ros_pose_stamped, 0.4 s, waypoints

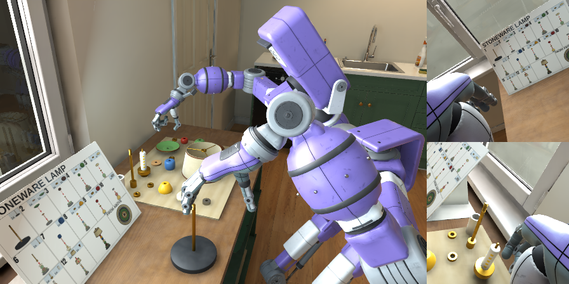R 445 -502 196, 0 20 -98, 99 11 3, 36, tips 15 11 115, 15 80 111, 6 44 74, -10 40 66. L 493 230 362, 0 0 -100, -91 42 0, 96, tips 15 12 123, 21 -106 124, 4 -106 125, -13 -107 122. Base. Camera 675 669 722, -31 -84 -44, -94 34 3
right_pose: {position: {x: 0.4454, y: -0.5020, z: 0.1964}, orientation: {x: -0.663, y: -0.742, z: -0.075, w: 0.065}}
right_gripper: {position: 0.0360}
right_thumb: {thumb_x: 0.0152, thumb_y: 0.0109, thumb_z: 0.1148}
right_index: {index_x: 0.0152, index_y: 0.0799, index_z: 0.1109}
right_middle: {middle_x: 0.0059, middle_y: 0.0438, middle_z: 0.0744}
right_ring: {ring_x: -0.0102, ring_y: 0.0401, ring_z: 0.0663}
left_pose: {position: {x: 0.4931, y: 0.2296, z: 0.3617}, orientation: {x: -0.539, y: 0.843, z: -0.001, w: 0.000}}
left_gripper: {position: 0.0960}
left_thumb: {thumb_x: 0.0151, thumb_y: 0.0120, thumb_z: 0.1231}
left_index: {index_x: 0.0211, index_y: -0.1057, index_z: 0.1242}
left_middle: {middle_x: 0.0040, middle_y: -0.1062, middle_z: 0.1253}
left_ring: {ring_x: -0.0125, ring_y: -0.1069, ring_z: 0.1215}
base: {forward: 0.0000, left: 0.0000, turn_left: 0.000}

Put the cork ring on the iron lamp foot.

right_pose: {position: {x: 0.4711, y: -0.5452, z: 0.1131}, orientation: {x: -0.715, y: -0.685, z: -0.110, w: 0.090}}
right_gripper: {position: 0.0306}
right_thumb: {thumb_x: 0.0153, thumb_y: 0.0135, thumb_z: 0.1104}
right_index: {index_x: 0.0153, index_y: 0.0805, index_z: 0.1106}
right_middle: {middle_x: 0.0059, middle_y: 0.0428, middle_z: 0.0744}
right_ring: {ring_x: -0.0092, ring_y: 0.0401, ring_z: 0.0663}
left_pose: {position: {x: 0.4929, y: 0.2297, z: 0.3616}, orientation: {x: -0.539, y: 0.843, z: -0.001, w: 0.000}}
